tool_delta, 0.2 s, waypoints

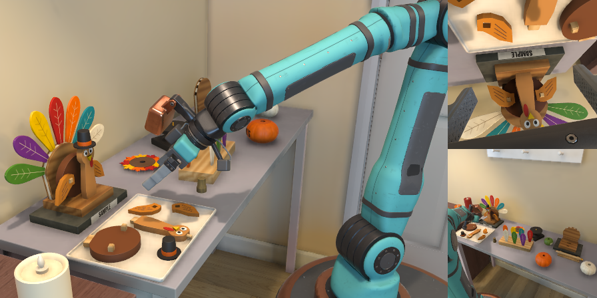R -139 434 941, -70 71 10, -13 0 -99, 108. Base. Camera 556, 1 37 93, 100 -2 0

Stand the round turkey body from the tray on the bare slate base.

R514573516499500500500 B500500500
